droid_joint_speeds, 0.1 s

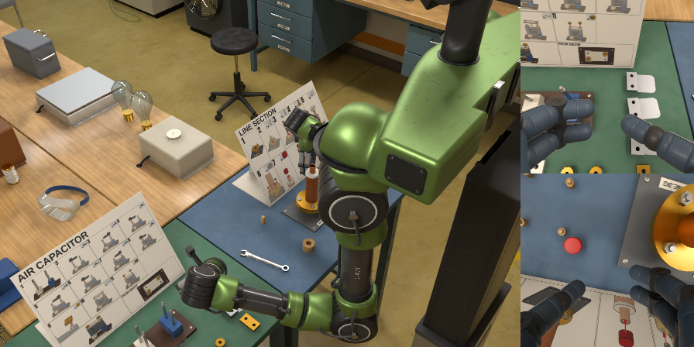R joints 7 21 70 -35 -82 -115, 581 -340 977, -15 3 -99, -30 95 7, 44, tips 0 -31 146, 12 30 147, -12 30 147. L joints 35 -11 117 56 -102 49, 470 316 1087, 65 -5 -76, -9 -100 -1, 23, tips 0 21 129, 12 -20 131, -12 -20 130. Torso joints 830. Base. Camera -252 811 2200, 51 -55 -66, -75 -66 -4

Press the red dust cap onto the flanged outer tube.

[0.30, -0.31, 0.11, 0.03, 0.66, 0.00, 0.65, 0.000, 0.000, 0.000, 0.000, 0.000, 0.000, 0.000, 0.000, 0.000, 0.00, 0.00, -0.01, 0.00, 0.00, 0.00, 0.81, 0.000, 0.000, 0.000, 0.000, 0.000, 0.000, 0.000, 0.000, 0.000, 0.000, 0.000, 0.000, 0.00]
